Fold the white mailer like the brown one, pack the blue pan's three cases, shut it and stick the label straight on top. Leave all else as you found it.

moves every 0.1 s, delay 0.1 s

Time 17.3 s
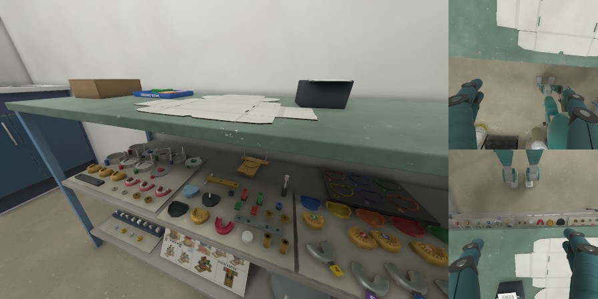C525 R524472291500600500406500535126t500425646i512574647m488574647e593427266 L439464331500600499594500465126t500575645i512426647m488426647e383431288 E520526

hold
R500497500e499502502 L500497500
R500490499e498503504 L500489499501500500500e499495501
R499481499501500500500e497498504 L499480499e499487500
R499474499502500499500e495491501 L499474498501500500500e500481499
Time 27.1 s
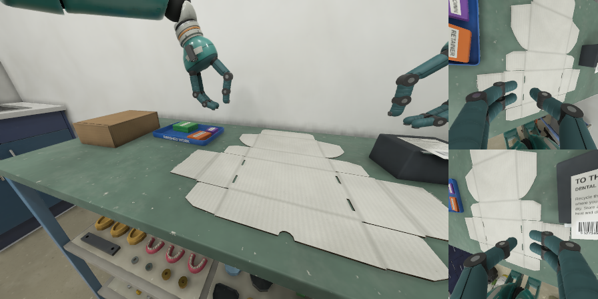C525 R587514319459590515584544469019t500481645i512518647m488518647e611452236 L498514352542590485584456469020t500519645i512482646m488482646e422468308 E520526

hold
hold
E498500
E481504
E455510
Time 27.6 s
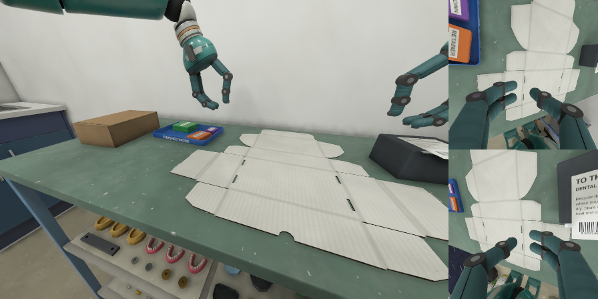C526 R585514321458590514585544470019t500481645i512518647m488518647e611452238 L496514352542590486585456471020t500519645i512482646m488482646e420468306 E519526

E431516
E424517
E442513
hold
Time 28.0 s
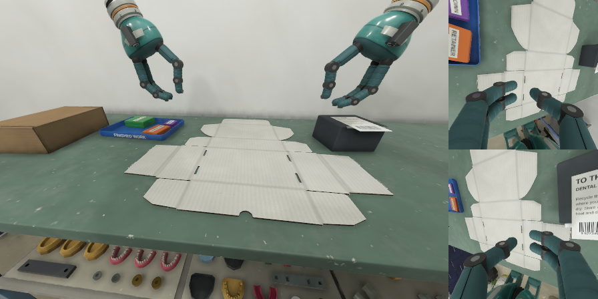C529 R555513341456590502590544495019t500481645i512518647m488518647e603450269 L461513346544590498590456496020t500519645i512482646m488482646e401467281 E503529

hold
hold
hold
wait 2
R510514491 L491515491
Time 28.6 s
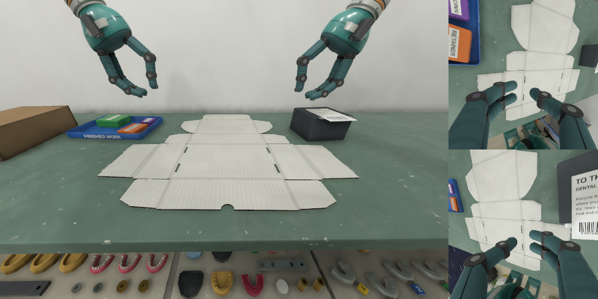C530 R550512344456590500590544499019t500481645i512518647m488518647e601450274 L455512344544590500590456500020t500519645i512482646m488482646e398466276 E500530

R519528482500500501500 L481530483500501499500
R524534478 L477536480
R524533478500500501500 L478534480
R524534478500500501500 L477535479500500499500
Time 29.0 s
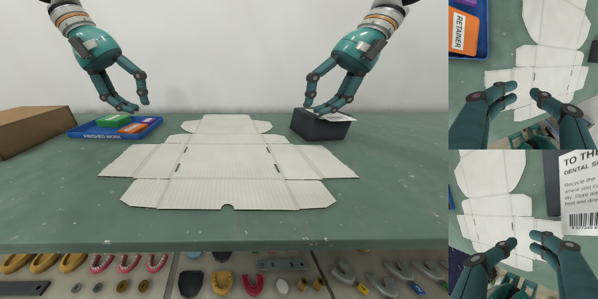C530 R557523337455589500589545499019t500481645i512518647m488518647e611455268 L447524337545589500589455499020t500519645i512482646m488482646e388473268 E500530

R523534478500500501500 L477536479500501499500
R523533478500499501500 L477535480500501499500
R522532480500499501500 L479534481
R514527487e508508493 L487528488
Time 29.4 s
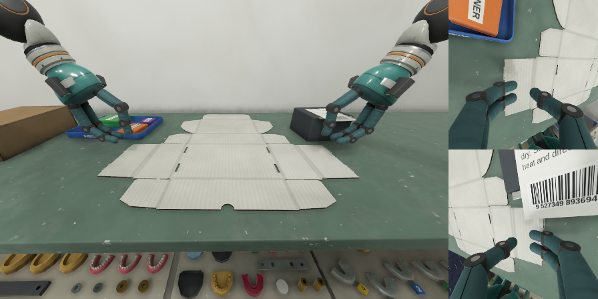C530 R567538327454589500589546500019t500481645i512518647m488518647e619460261 L438539329546589500589454499020t500519645i512482646m488482646e380478260 E500530

R504519495 L497519496
R496509501 L504510501
R493503501 L507504501
R490503500 L510503500
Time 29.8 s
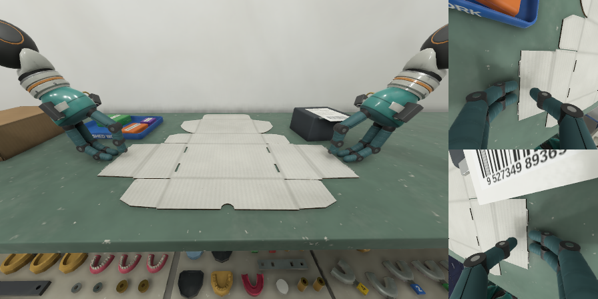C530 R569544325453588500588547500018t500481645i512517646m488517646e619462261 L436546327546589500589454499019t500519645i512483646m488483646e380480259 E500530

R490503500 L510503500499500499500i500499501
R493503500i500502501m500502501 L508503500m500498501
R494503500
Li500499501
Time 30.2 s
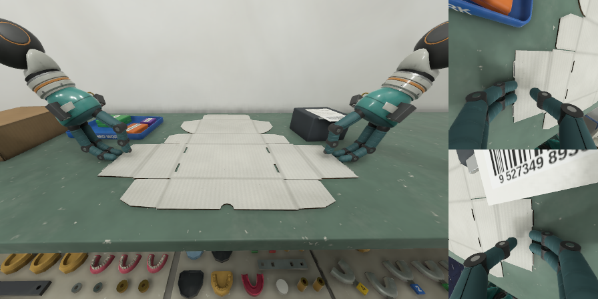C530 R567544325454589500589546500019t500481645i512518646m488518646e619461262 L438546327546589500589454499020t500519645i512482646m488482646e381481260 E500530

Rm500501501 Lm500499502
hold
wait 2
R495498500i500500502m500501502 L505499500
R495494500 L505494499i500500501
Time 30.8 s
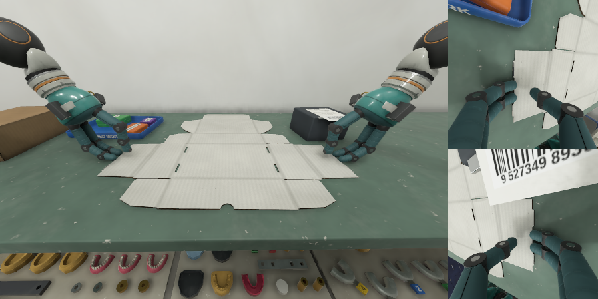C530 R566544325454589500589546500021t500481645i512519647m488519647e619461262 L438545327546589499589454499021t500519645i512481647m488481647e381480260 E500530

R494491500 L504491497
R492489500500499501500m500498500 L502489494500499499500m500502500
R490488500500498500500i500496499m500496499 L501488492501498500500i500504499m500504499
R487488499500497499500i500494498m500495498 L501489490500498501500
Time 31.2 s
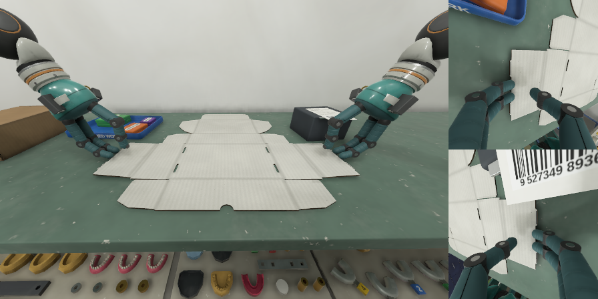C530 R565539325454589500589546501024t500481645i512523649m488522649e618459262 L438541324546589500589454500024t500519645i512478648m488478648e378478258 E500530

R484487499500497498500i500493498m500494498 L502488488500498502500i500506498m500506498
R480486499500497496500i500492497m500492497 L505486487500497504500m500507498
R476485498500497494500i500490497m500491497 L508485487500497506500i500508497
R473486497500497493500i500489496m500490497 L512485488499498507500m500508497
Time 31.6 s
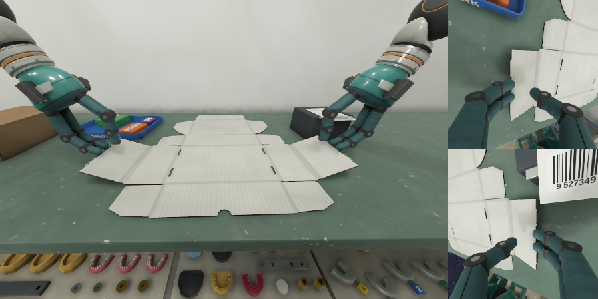C530 R559533325461592499592539505024t500481645i512523648m488522648e615454264 L438535319539592502592461504024t500519645i512479648m488478648e376472255 E500530

R471488497500498492500i500489496m500490497 L519487493499499508500i500508497m500509497
R471490497500499492500i500489496m500490497e479484513 L524489498499499508500i500500501m500513496
R472495497499499494500i500490497e480488513 L526493501499500506500i500497501m500516496
R478499497499499497500e486494510 L523497500499500503500m500516496
